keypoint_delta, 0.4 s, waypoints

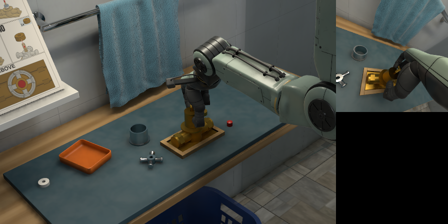R 27 727 1132, 0 100 0, -20 0 98, 30, tips 22 22 128, 22 90 130, 8 52 89, -13 49 79. Camera 814, -3 53 85, 100 6 0

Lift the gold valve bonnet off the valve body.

R499500498478499497523499505t500500500i500500500m500500500r500500499
